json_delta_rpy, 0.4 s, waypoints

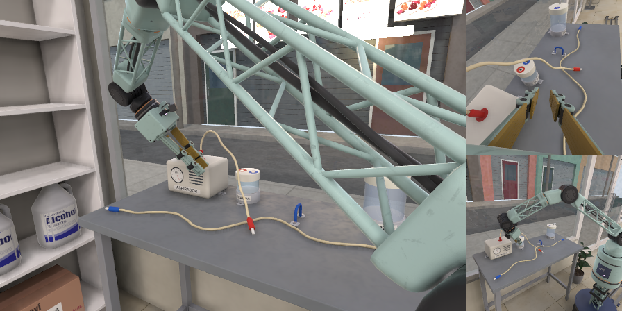R 722 -585 162, -52 -35 -78, -29 93 -23, 32. Base. Camera 136 188 435, 49 -84 -24, -87 -50 -3

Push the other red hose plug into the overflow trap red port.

{"arm": {"position": {"x": -93.6, "y": 42.6, "z": -24.5}, "rotation": {"roll": 5.5, "pitch": -12.8, "yaw": -24.6}}}
